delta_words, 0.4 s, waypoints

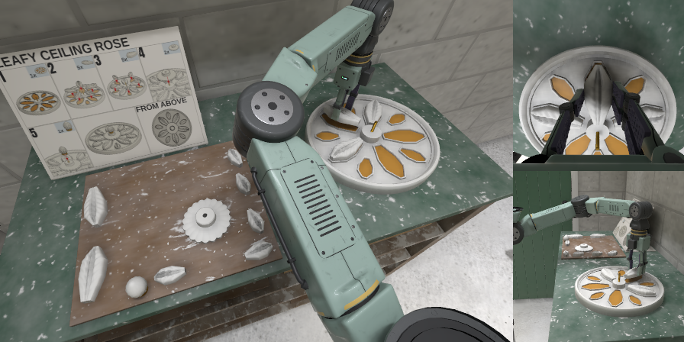R 225 485 572, 0 100 0, 61 0 80, 45. Base. Camera 553, -2 80 59, 100 2 0

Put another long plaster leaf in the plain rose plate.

R left 1 down 8 tipaway 0 close 9 B500500500
